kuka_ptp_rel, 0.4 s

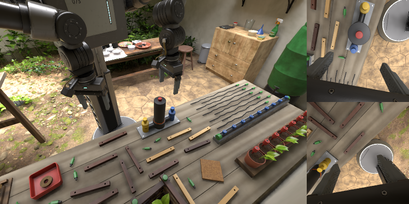R joints 106 31 -114 128 -69 1 52, 416 -213 242, 0 1 -100, -74 -68 -1, 80. L joints 110 6 -124 94 -57 18 -107, 534 85 255, 0 0 -100, -97 24 0, 100. Torso joints 865. Camera 864 -336 627, -53 52 -67, 70 71 0

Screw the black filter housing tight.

R: PTP_REL {A1 0.16, A2 0.36, A3 0.01, A4 0.27, A5 0.00, A6 0.04, A7 -0.09}
L: PTP_REL {A1 1.47, A2 13.39, A3 -1.92, A4 4.08, A5 -2.39, A6 -1.71, A7 -10.53}
SET_torso({t1 -1.1})
